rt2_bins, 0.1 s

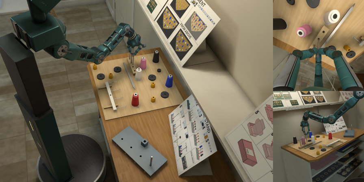R 656 34 158, 0 0 -100, -92 39 0, 3, tips 0 -11 151, 7 4 151, -10 6 151. Base. Camera -397 -1073 1440, 48 48 -74, 74 -68 4

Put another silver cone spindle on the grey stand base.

0 128 128 128 128 128 128 219 128 128 128 128 128 128 128 128 128 128 128 128
